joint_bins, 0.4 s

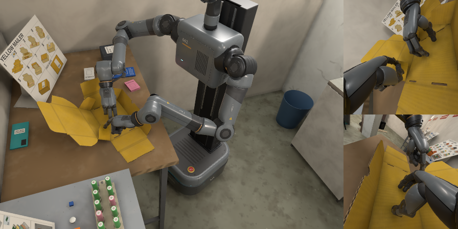R joints 28 67 -40 123 72 -54 -7, 507 -146 819, 0 1 -100, 51 86 1, 51, tips 17 13 123, 27 81 125, 6 81 125, -13 41 66. L joints 21 17 -32 113 26 -65 -9, 572 -4 844, 30 -11 -95, -56 78 -27, 0, tips 35 -78 94, 30 -111 120, 6 -40 65, -13 -37 59. Torso joints 572. Base. Camera 908 673 1743, -48 -49 -72, -75 66 5

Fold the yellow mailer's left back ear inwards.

128 128 128 128 128 128 128 152 128 128 128 128 128 128 128 128 128 128 128 128 131 146 147 129 185 127 94 0 128 128 128 128 128 128 128 128 128 128 128 128 128 128 128 128
